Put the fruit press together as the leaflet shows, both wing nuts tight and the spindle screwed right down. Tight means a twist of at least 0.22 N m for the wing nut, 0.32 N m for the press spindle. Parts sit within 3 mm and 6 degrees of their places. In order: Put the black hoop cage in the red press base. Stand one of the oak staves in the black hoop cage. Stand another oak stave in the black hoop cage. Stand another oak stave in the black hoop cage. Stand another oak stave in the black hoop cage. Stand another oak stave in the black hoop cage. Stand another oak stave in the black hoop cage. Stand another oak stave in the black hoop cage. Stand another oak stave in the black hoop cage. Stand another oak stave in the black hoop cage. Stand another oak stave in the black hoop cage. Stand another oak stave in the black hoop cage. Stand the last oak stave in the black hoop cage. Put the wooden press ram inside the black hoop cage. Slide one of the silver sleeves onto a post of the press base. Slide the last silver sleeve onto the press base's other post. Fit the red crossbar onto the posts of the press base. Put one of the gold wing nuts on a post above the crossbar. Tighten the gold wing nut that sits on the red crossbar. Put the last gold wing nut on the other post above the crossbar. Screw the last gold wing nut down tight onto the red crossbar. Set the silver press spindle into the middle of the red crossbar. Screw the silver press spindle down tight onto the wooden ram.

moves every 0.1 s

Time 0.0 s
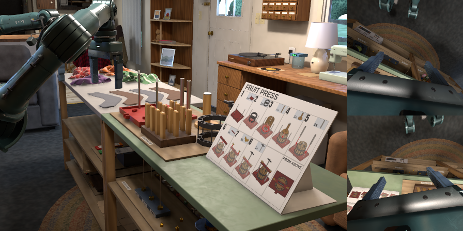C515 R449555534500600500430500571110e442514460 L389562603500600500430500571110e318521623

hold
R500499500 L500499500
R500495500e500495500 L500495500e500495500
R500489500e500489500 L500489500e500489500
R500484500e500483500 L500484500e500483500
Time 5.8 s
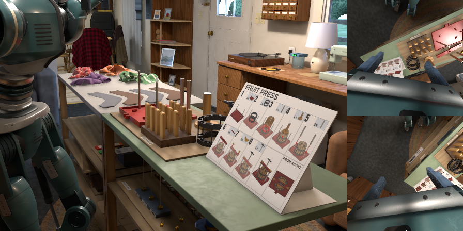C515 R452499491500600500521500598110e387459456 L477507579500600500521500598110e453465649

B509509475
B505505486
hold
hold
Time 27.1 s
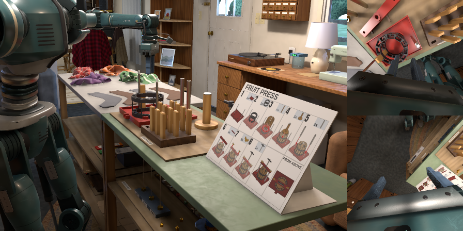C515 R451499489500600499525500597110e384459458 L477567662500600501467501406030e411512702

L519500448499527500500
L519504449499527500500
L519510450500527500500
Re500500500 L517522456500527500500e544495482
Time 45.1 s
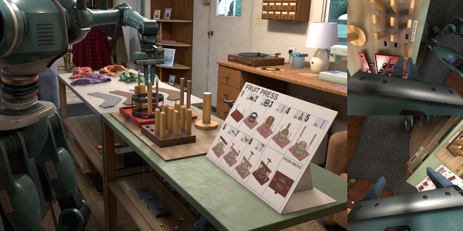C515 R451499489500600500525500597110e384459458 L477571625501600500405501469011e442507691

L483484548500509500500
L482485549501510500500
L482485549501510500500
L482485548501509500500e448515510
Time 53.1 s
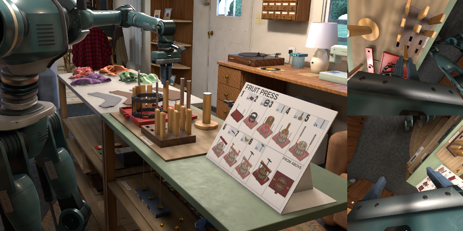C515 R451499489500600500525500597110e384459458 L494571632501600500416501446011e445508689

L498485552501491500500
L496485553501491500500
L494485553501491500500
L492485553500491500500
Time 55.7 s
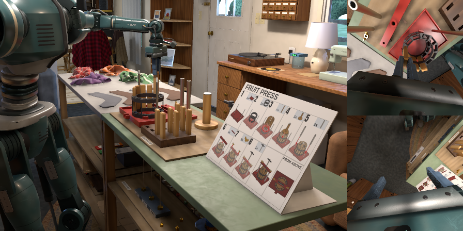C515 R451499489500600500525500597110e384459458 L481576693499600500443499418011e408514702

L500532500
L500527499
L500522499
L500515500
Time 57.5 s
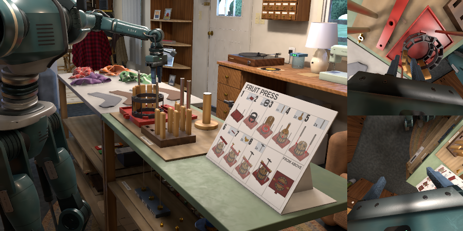C515 R451499489500600500525500597110e384459458 L482582692500600500441500419030e409514702

L517471474500509500500
L526489459500510500500
L529502451500510500500
L527507449500510500500
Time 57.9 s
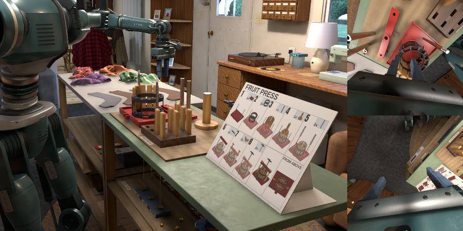C515 R451499489500600500525500597110e384459458 L491574677500600500431500428030e420512700

L524508448500510500500
L522508447500510500500
L520508445500510500500
Re500501500 L518508444499510500500e541493478
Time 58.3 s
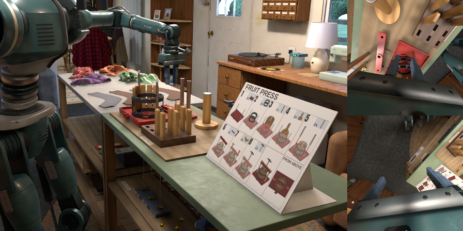C515 R451499489500600499525501597110e384458458 L500578655500600501421501439030e438510693

L515508444499510500500
L512508446500510499500
L508518450500510500500
L506527459500509500500
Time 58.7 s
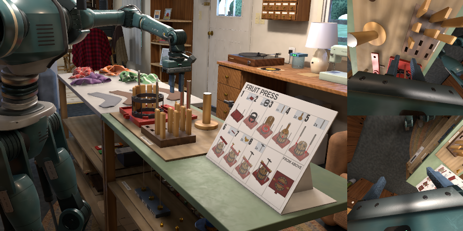C515 R451499489500600500525500597110e384459458 L505581635500600501414501450030e453509682

L504531477499506500500
L502529492499504499500
L500521500
L500512500
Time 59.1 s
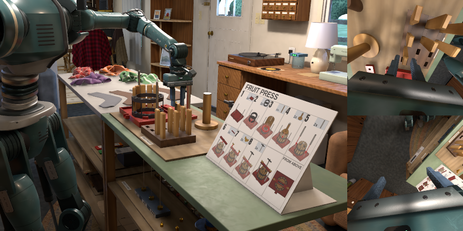C515 R451499489500600499525500597110e384459458 L506594626500600501410501457030e458513677

hold
L500501500
hold
L500500501500500500470
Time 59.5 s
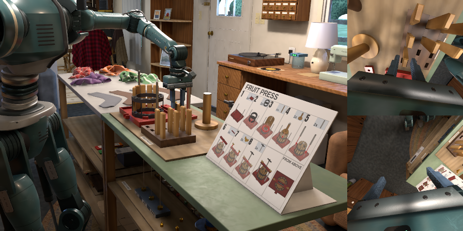C515 R451499489500600500525500597110e384459458 L506595626501600501410501457030e458513677

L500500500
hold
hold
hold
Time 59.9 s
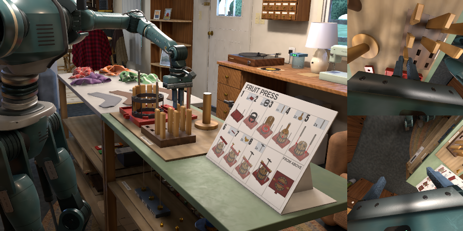C515 R451499489500600500525500597110e384459458 L506595626501600501410501457011e458513677

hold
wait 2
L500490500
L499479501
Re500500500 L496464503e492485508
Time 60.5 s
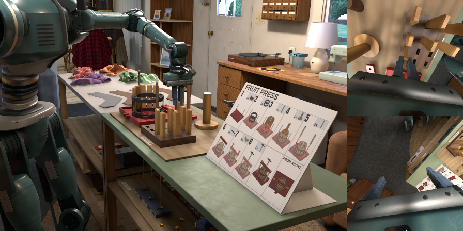C515 R451499489500600500525500597110e384459458 L506591626501600501410501457011e458512678

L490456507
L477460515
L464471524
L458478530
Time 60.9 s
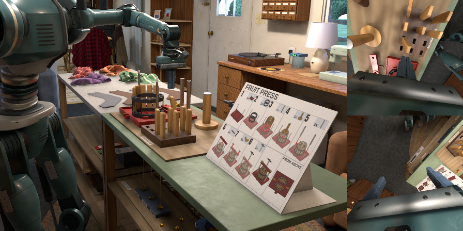C515 R451499489500600500525500597110e384459458 L497575632501600500410501457000e447507687

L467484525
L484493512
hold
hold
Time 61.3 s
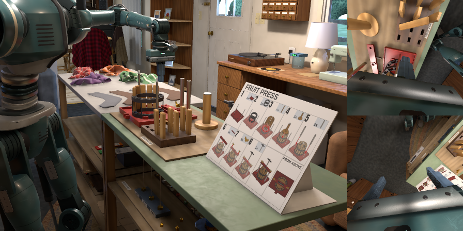C515 R451499489500600500525500597110e384459458 L488571638501600500410501457000e438508693

L500492499501505500534
L499486496502511500500
L500491484503519500500
L500502471504524501500
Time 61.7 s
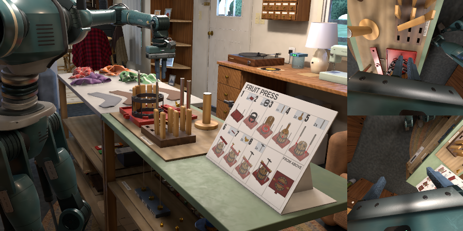C515 R451499489500600499525500597110e384459458 L488568636501600503404502471018e440507692

L499514462505529501500
L499522459505532500500
L499527459505534500500e537500468
L500530460505534499500e535502466
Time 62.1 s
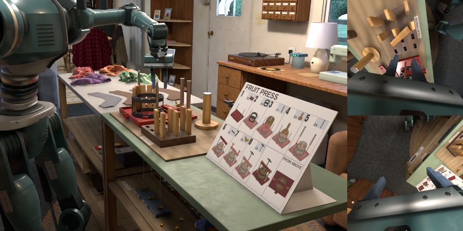C515 R451499489500600499525501597110e384459458 L488576619503599510401502516034e455506680

L501534466505533498500e529506470
L501538475504531497500
L501534485503525497500
L500527494502519498500
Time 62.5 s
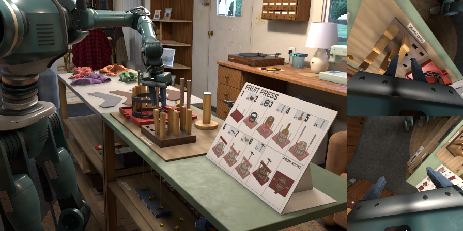C515 R451499489500600499525500597110e384459458 L488590608512598514418502557034e465510669

L500516498501511499500
L500509500500504499500
L500504500
hold
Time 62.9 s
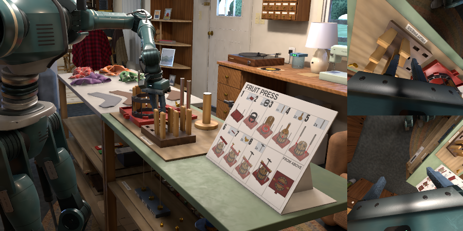C515 R451499489500600500525500597110e384459458 L488595608514598513424502565034e466513668

hold
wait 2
L501500500501501501500
L502502499503502504500
L502504498505503505500
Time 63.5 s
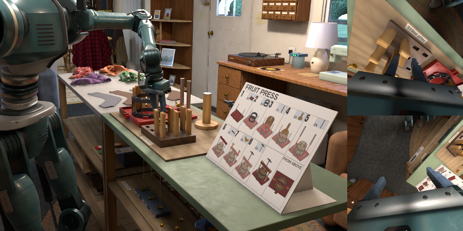C515 R451499489500600500525500597110e384459458 L489596608512598515425500566034e466513666

L502504498505503506500
L502504499505503506500
L502504499505502506500
L502504499506502505500
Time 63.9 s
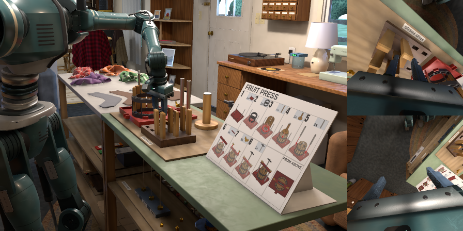C515 R451499489500600500525500597110e384459458 L490597607505597522428488568034e469513661

L502504499505502504500
L501505500503502503500
L500506502502501502500
L500506502502501502500
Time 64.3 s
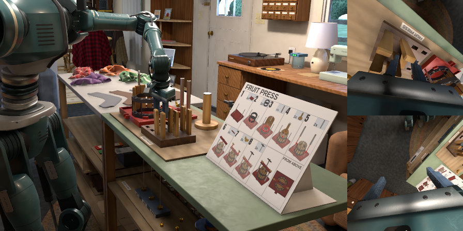C515 R451499489500600500525500597110e384459458 L490599607501596527430481569034e471514657

L500506502
L500506501501501501500
L500506502
L500505501
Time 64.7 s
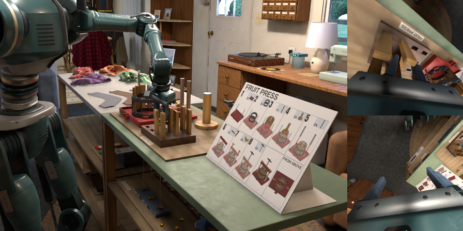C515 R451499489500600500525500597110e384459458 L490602608499596529432478570034e472516656

L500505502
L500506502
L500506502
L500506502
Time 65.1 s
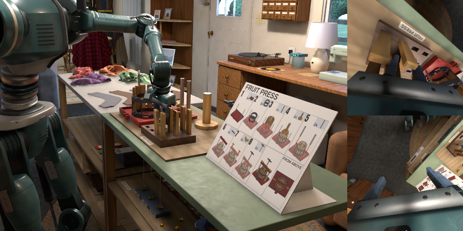C515 R451499489500600500525500597110e384459458 L490604609499596529432479570034e472517656

L500505501
L500505501
L500503501
hold
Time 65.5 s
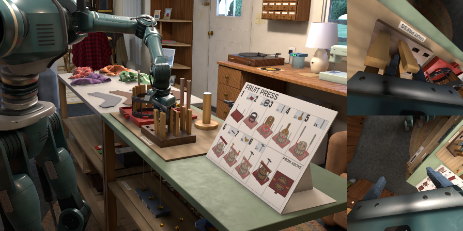C515 R451499489500600500525500597110e384459458 L490606609499596529432478570034e472518656

L500500500500500500466
hold
hold
hold
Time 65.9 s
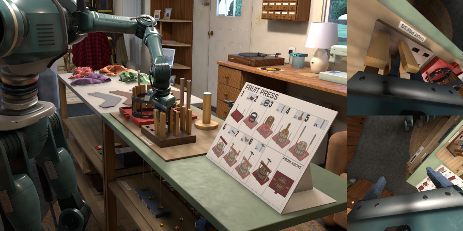C515 R451499489500600500525500597110e384459458 L490606609499596529432478570023e472518656

hold
hold
L499492501
L499484503
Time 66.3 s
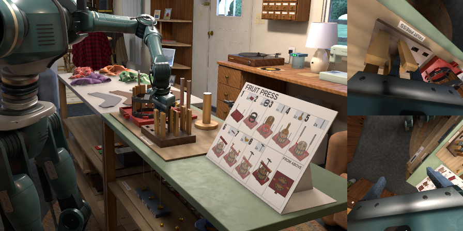C515 R451499489500600500525500597110e384459458 L490604609499596529432479570023e471517656

L498475507e496485510
L496471510e494481514
L496470512
L498473513500498501500
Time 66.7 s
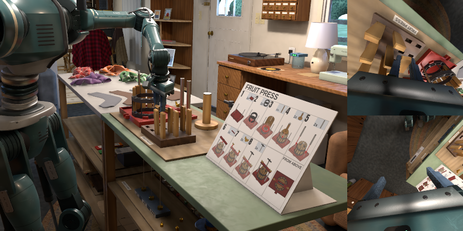C515 R451499489500600500525500597110e384459458 L488592613499596528431479570023e469511662

L501479512495494504500
L503485511491489507500
L506492512488487507500
L509496511488487506500
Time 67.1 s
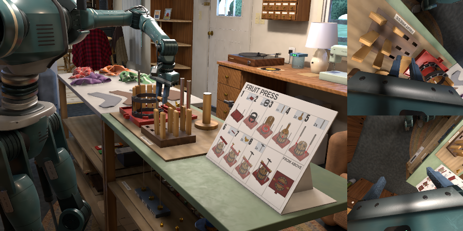C515 R451499489500600500525500597110e384459458 L490587618488598514423481561023e463509671

L511499511488487506500
L512500511488487505500
L512501511487487504500
L512501510487487503500
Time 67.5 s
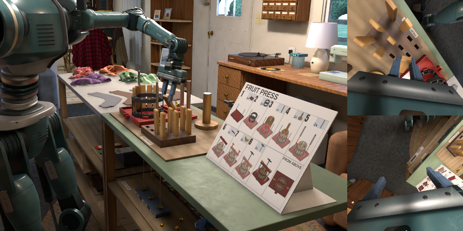C515 R451499489500600500525500597110e384459458 L495587623479598493414485549023e458511677

L512501509487486503500
L512500509487486503500
L512500510487486502500
L513500510487487501500
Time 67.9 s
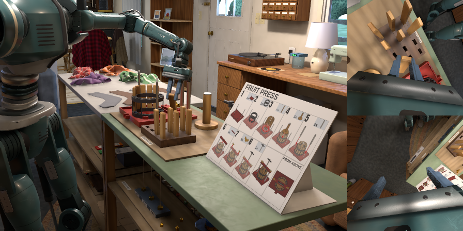C515 R451499489500600500525500597110e384459458 L500587627479593470406490533023e453513682

L513500511487487501500
L514500510487486500500
L515500510487486500500
L514499510487486499500
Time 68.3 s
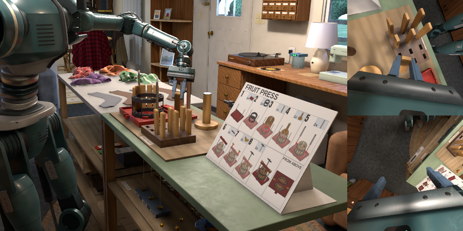C515 R451499489500600500525500597110e384459458 L506587631486585450401493516023e449516686

L514499511487486498500
L515499511487486498500
L515500511487486498500
L515501510487486497500
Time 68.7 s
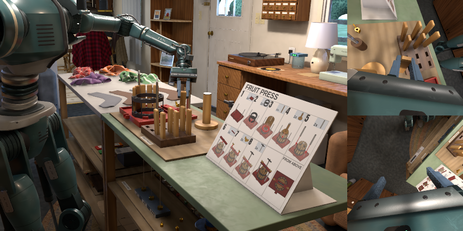C515 R451499489500600500525500597110e384459458 L512587635501574433400497496023e445518688

L513504510488486497500
L512507509488486496500
L510511507489487496500
L508513504491489497500
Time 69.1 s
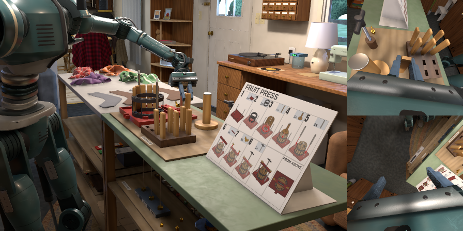C515 R451499489500600500525500597110e384459458 L517590639518562423403500477023e442521690

L504512502495493498500
L501508500
L500504500
hold
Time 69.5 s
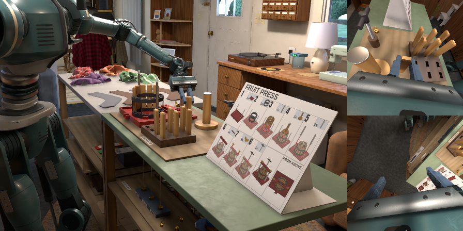C515 R451499489500600500525500597110e384459458 L518593639522559422404501473023e442523690

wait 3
L500501500
L500504500
L499506501
L499506501
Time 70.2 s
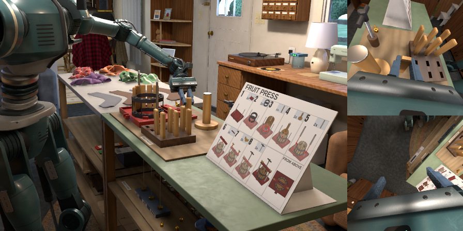C515 R451499489500600500525500597110e384459458 L518595639522559422404501473023e442524689

L500505500
L500506500499500499500e503501498
L500506500
L500505500500500500500
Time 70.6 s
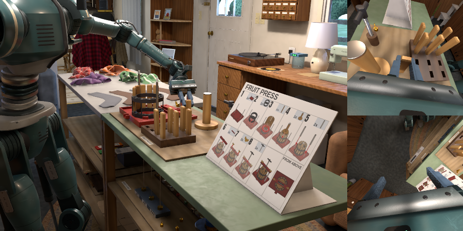C515 R451499489500600500525500597110e384459458 L518597639522558422404501473023e443524689

L500500500500500500500
hold
hold
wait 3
L500500500500500500516
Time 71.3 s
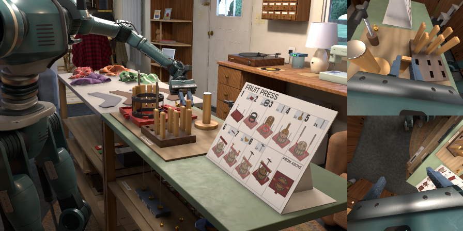C515 R451499489500600500525500597110e384459458 L518597639522558422404501473023e443524689

hold
hold
hold
hold
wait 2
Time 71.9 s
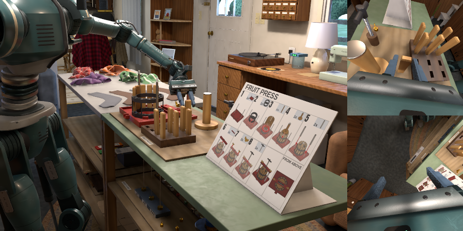C515 R451499489500600500525500597110e384459458 L518597639522558422404501473039e443524689

hold
hold
L500494500
L500485500500501500491
